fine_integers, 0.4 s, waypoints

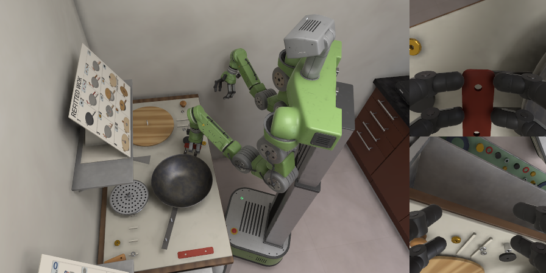R 416 -405 127, 23 32 -92, -82 58 0, 66, tips 18 -41 142, 18 41 143, -18 41 142, -18 -41 143. L 447 15 105, 0 0 -100, -11 99 0, 24, tips 18 20 130, 18 -20 129, -18 -20 129, -18 20 129. Base. Camera 170 883 1327, 16 -61 -78, -96 -29 2
41593,-40537,12747,-12731,24590,2664,6613,1845,-4090,14233,1842,4123,14274,-1842,4131,14227,-1842,-4107,14257,44665,1513,10499,-1665,31362,-9,2433,1826,2049,12951,1842,-1984,12937,-1842,-1998,12912,-1842,2022,12899,0,0,0

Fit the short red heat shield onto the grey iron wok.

41604,-40551,12736,-12740,24605,2653,6624,1845,-4086,14219,1842,4114,14282,-1842,4148,14306,-1842,-4064,14214,45510,2727,9960,-1657,31345,16,945,1830,1561,12742,1842,-1009,12520,-1842,-1113,12503,-1842,1112,12488,-10,-6,1
